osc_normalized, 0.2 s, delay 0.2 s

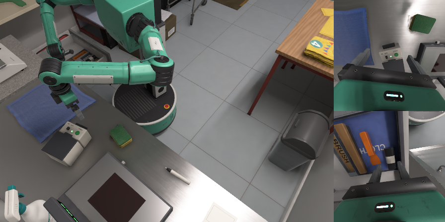R 454 -246 90, -1 0 -100, -19 98 0, 46. L 575 422 494, 0 0 -100, 0 100 0, 110. Base. Camera 609 1068 1229, -35 -44 -83, -77 64 -1

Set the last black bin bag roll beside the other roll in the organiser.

[0.003, 0.015, -0.089, -0.001, 0.002, 0.021, 0.16, 0.000, 0.000, 0.000, 0.000, 0.000, 0.000, -1.00, 0.000, 0.000, 0.000]
